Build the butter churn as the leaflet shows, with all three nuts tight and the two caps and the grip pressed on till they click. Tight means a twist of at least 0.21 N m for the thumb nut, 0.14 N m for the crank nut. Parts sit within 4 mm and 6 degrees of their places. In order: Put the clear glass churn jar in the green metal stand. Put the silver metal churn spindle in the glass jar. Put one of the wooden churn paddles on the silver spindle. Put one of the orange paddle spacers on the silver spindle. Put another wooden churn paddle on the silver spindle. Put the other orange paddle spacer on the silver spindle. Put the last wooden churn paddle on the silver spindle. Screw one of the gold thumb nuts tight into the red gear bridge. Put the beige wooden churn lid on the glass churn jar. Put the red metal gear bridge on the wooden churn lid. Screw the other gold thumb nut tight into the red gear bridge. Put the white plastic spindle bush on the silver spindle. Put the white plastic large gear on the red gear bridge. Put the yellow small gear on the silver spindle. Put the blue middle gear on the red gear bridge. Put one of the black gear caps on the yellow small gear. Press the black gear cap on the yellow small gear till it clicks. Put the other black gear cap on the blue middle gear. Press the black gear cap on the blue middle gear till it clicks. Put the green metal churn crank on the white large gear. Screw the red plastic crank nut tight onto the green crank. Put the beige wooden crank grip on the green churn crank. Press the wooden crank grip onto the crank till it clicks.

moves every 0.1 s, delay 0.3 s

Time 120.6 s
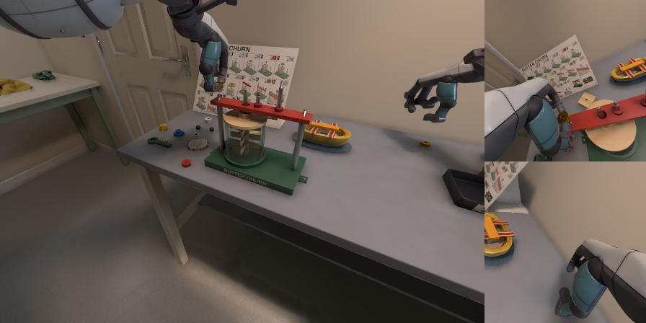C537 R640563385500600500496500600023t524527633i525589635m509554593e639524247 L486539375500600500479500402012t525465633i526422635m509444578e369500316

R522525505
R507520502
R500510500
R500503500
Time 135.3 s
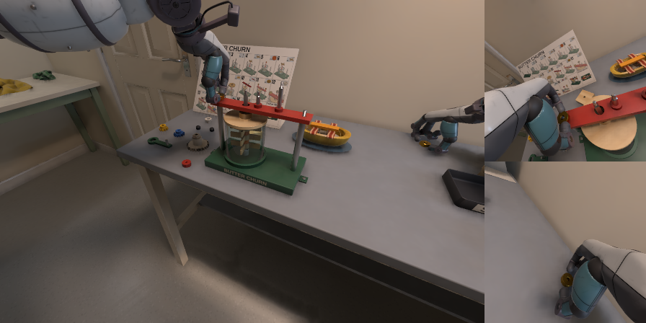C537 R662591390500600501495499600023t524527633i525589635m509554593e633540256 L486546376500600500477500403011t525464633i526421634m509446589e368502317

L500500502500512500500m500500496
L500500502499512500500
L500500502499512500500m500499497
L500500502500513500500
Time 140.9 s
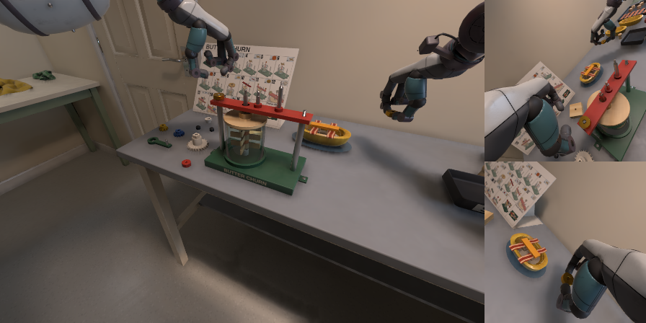C537 R601554369500600500508500600012t524535633i526580635m509556579e643517238 L484533385500600499421500439021t524471633i525413635m509446593e365506315

R442482481499504501500e487479512
R442484481499503501500
R442483481500503500500
R441484481500503500500 L500501500
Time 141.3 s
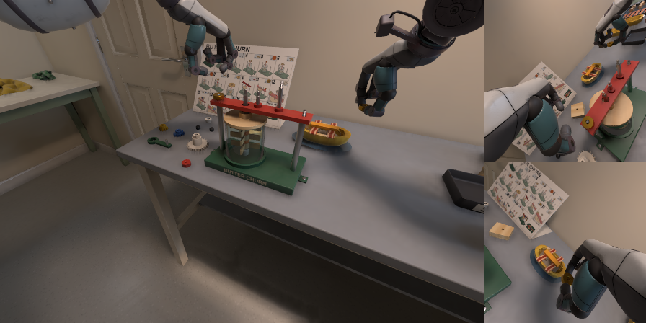C537 R576547361500600500514500599012t524535633i526580635m509556579e639509241 L484532386500600500421500439021t524470633i525413635m509446593e366505316

R445484482499503500500e477477519
R451487484499503500500e478478517
R462491488e481483514
R476500492500502500500
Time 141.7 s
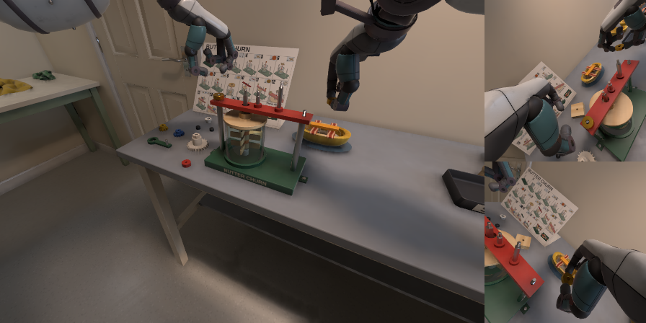C537 R551540353500600501519500598012t524535633i526580635m509556579e632501248 L484533386500600500421500439021t524470633i525413635m509446593e366505316

R488505496
hold
hold
hold
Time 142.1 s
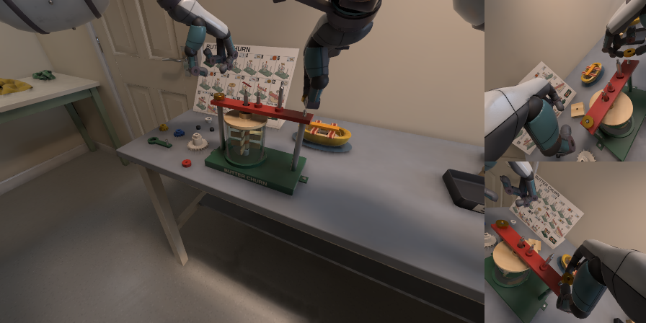C537 R537538349501600500522499597012t524535633i526580635m509556579e625494254 L484533386500600500421500439021t524470633i525413635m509446593e366506316

hold
hold
L500500500
L500499500
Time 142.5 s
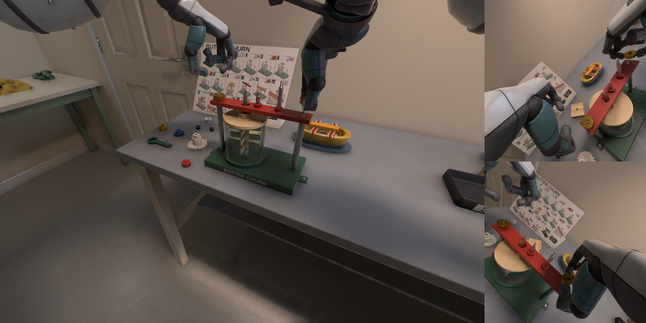C537 R537539349500600500522500597012t524535633i526580635m509556579e624494255 L484533386500600500421500439021t524470633i525413635m509446593e365506316

hold
hold
hold
Lt500501502i500499503
Lt501507510i498490512
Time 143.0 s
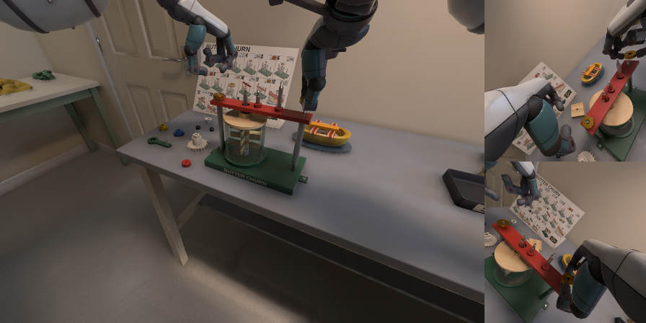C537 R537539349500600500522500597012t524535633i526580635m509556579e624494255 L484532386500600500421500439021t524470633i525413635m509446593e365505316

Lt500522519i496475519
Lt498534517i497467514
Lt499534508i499474505
Rt500504499 Lt498521500
Lt498509498i500494499
Li500497499
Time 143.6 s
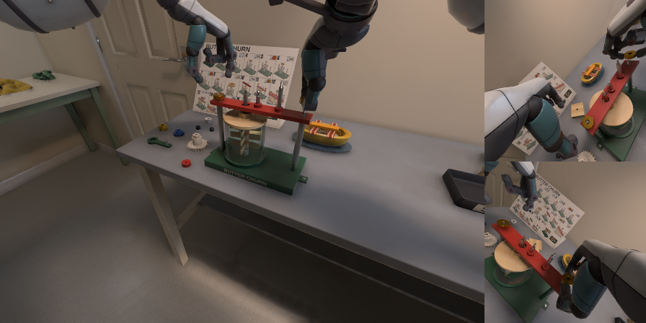C537 R537539349500600500522500597012t524535633i526580635m509556579e624494255 L484532386500600500421500439057t524493652i521386654m509446593e365505316

hold
R500502501
R501505502502500498500
R501508502503500497500
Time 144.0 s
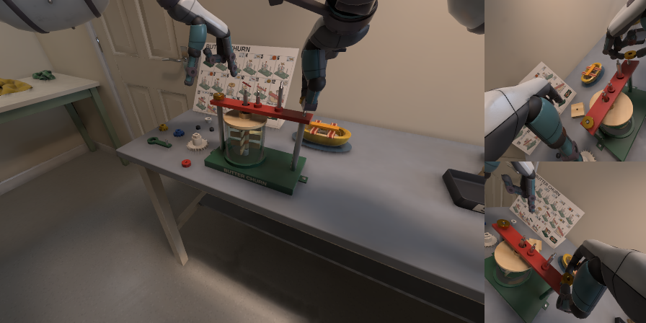C537 R537539349500600500522500597012t524535633i526579635m509556579e624494255 L484532386500600500421500439084t522514652i521373653m509446593e365505316

R501509501
R500510500
R501509500
R500506500
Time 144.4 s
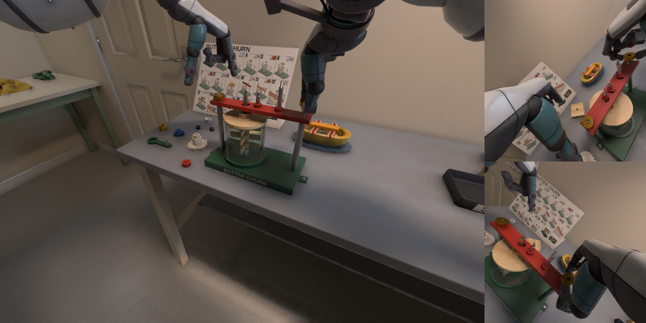C537 R537540349503600502522497597012t524535633i526579635m509556579e624494255 L484532386500600500421500439085t521514652i521372653m509446593e365505316

R500503500
hold
hold
Ri501492496
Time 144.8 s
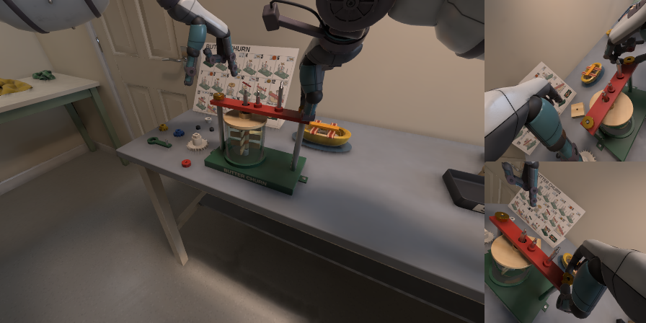C537 R537544349503600503522497597012t524535633i526579635m509556579e624496256 L484532386500600500421500439085t521514652i521372653m509446593e365505315

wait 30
Rt500504499i501494497 L498504505500497500500t500494502i500501501
Rt500502500i501497499 L496508511500494500500t500491501i500505501
Rt500499500i500499500 L494512517500491500500t500488501i500508501
Ri500501500 L492515521500489500500t500489500i500509501
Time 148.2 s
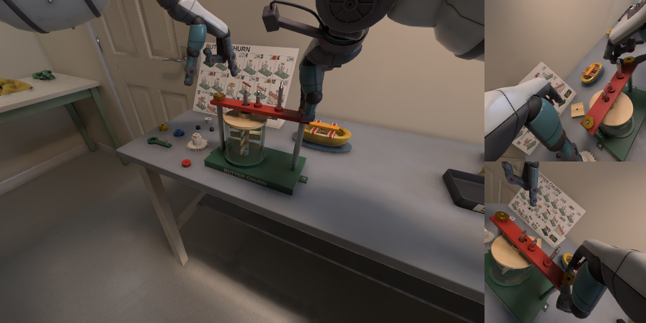C537 R537544350503600502522497597012t524535633i526579635m509556579e624497256 L483532386500600500421500439085t521514652i521372653m509446593e365505316

Rt500499500 L491517524500487500500t500490500i500510501
Rt500499500 L491518525501486500500t500490500i500510500
Rt500498500i500500499 L492518525501486500500t500489500i500510500
R499500501 L491518525501485500500t500489500i500510500
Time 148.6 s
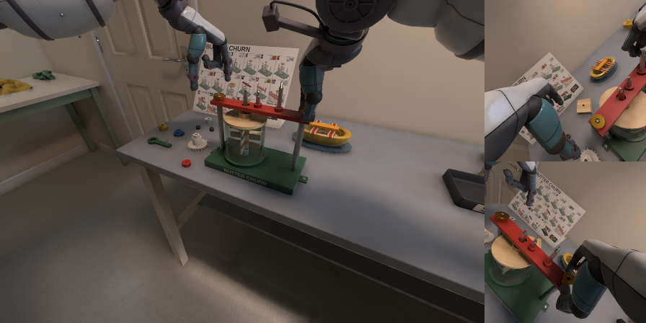C537 R537544349503600503522497597014t524534633i526581635m509556579e624497256 L481538394500600499430499428065t522499653i521382655m509446593e366506316

R493500505499500502500 L491518526501485500500t500489500i500510500
R487500507497500503500t500501500 L491519525501486500500t500490500i500511500e506505507
R485500498i500501501m500500501 L491519525500486500500t500491500i500511500e507503507
R490500486m500499506 L490519526500486500500t500491500i501511500e508501507
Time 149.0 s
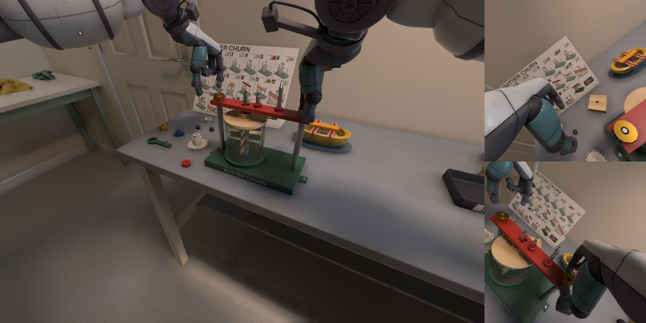C537 R537544350503600503522497597016t524532633i526581634m509556579e624497256 L477546405500600499448500415046t522486653i521395655m509446593e367506318

R515499482i500501501m500498509e515498482 L491517525501486500500t500499500i500504500
R538499487m500498509e526505472 L492516524501485500500t501487498i502514498m500500497
R538500504m500500507e518507482 L493517524501485501500t500501500i500502500m499500500
R520501517e502505500 L494517524501486501500t500499500m500500501
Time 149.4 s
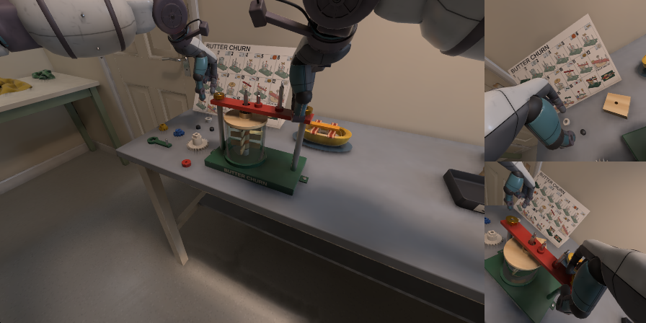C537 R532544347501600500522500598015t524533633i526582635m509555583e622496258 L473554416501600499466499406027t522475653i522409655m509446593e371507320

R485500522e483499520 L492518526501486500500m500500502
R459501515e473496529 L489521527501486500500
R461501497m500500501e482493517 L489521524501488500500
R482502484t506504499e495494502 L492519520501490500500
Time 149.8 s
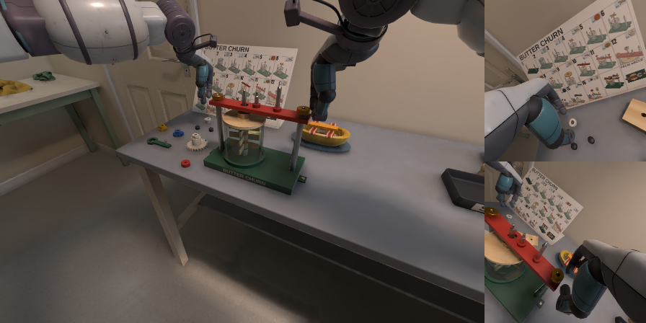C537 R543544351500600500522500597015t524533633i526583635m509554591e627498253 L469561427500600499487499401023t522473653i522412655m509446592e375507325

R517501480t502501500e517500481 L496517512500493500500
R541499485t501500500e528507471 L501512503
R538499503t499500500i499500500e519509482 L502505500
R517500517t499500500i499493498e501505501
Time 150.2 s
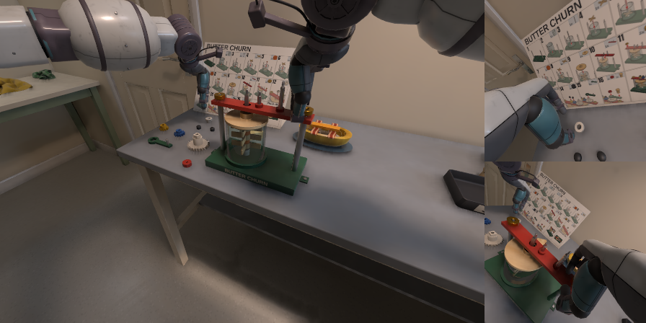C537 R532545347501600500522500598015t524533633i526583635m509554592e622496258 L467570435501600499504499400023t522472653i522412655m509446593e382507328

R483500523i500498499e482497520
R459500516e473493528
R462500496i500501500e482493517 L498501501500500500500
R482502483t508505497i500501500e497495501
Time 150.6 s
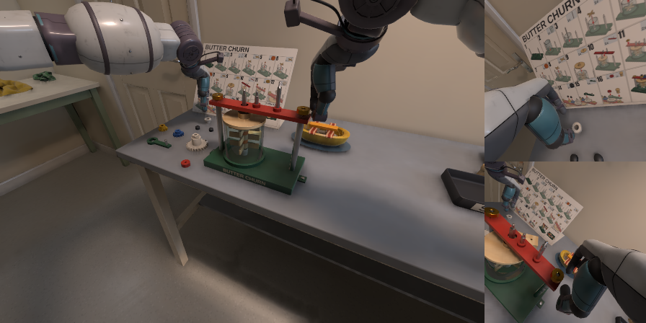C537 R543544351500600500522500597015t524533633i526583635m509555592e627498253 L466572436500600500505500400023t522472653i522412655m509446593e382508330

R517502479t502502499e517501481
R541499486e527506471
R538499503t499500500e519509482
R517500517i500493498e502506501
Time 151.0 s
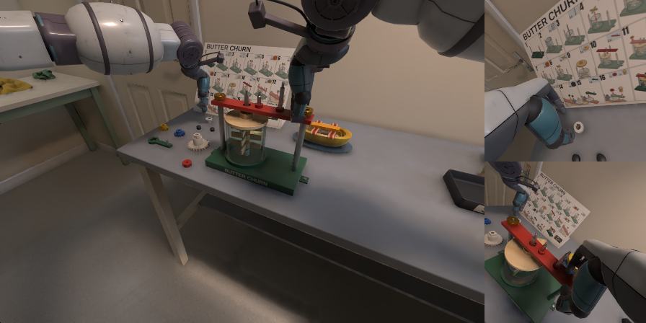C537 R532545347501600500522500598015t525533633i526583635m509555592e622496258 L466573436500600499505499400023t522472653i522412655m509446593e383508329

R483500523i500498500e483498520
R459501516e473493528
R462500496e481492517 L498502501
R482502484t507504498e495494502
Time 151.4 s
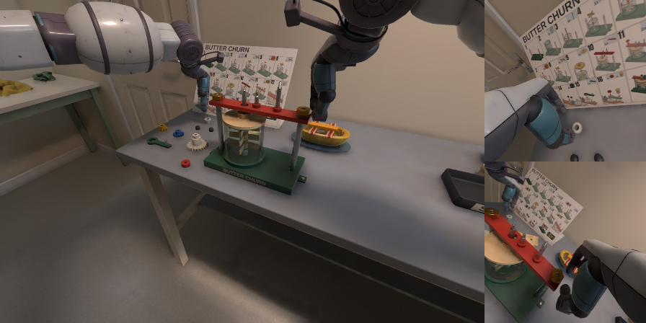C537 R542544351500600500522500597015t524533633i526583635m509555592e627499253 L466572436500600500505500400023t522472653i522412655m509446593e382508330

R517502480e518502481
R541499485t500501500e528507471
R538499503e519509482
R517500517t499500500i500493498e501505501
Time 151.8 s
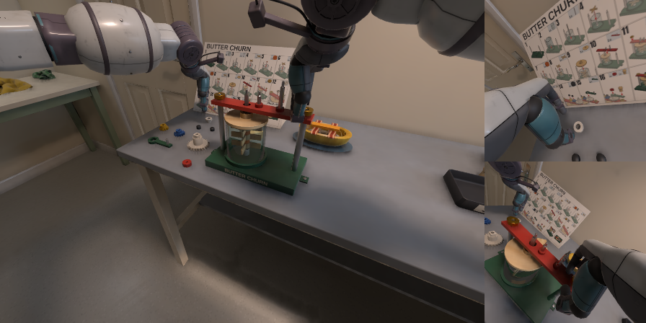C537 R532545347501600500522500598015t524533633i526583635m509555592e622496258 L466573436500600499505499400023t522472653i522412655m509446593e383508329

R483500523e482497520
R459501516i500500499e473491527
R462500496t502501500i500501500
R483501483t507505498
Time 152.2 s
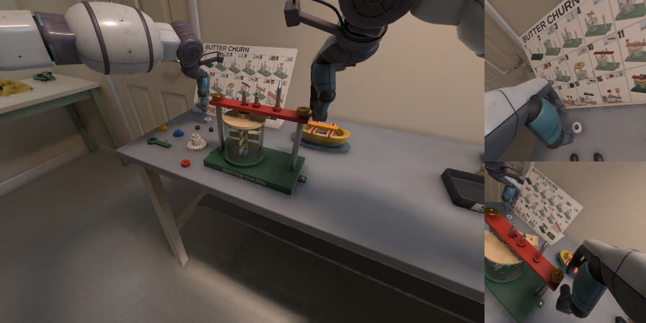C537 R542544351500600500522500597015t524533633i526583635m509555592e627499253 L466571436500600500505500400023t522472653i522412655m509446593e381508330

R517501479t502502500
R541500485e527506471
R538500503i500498500e519507481
R517500518t499500500i500492499e502506501
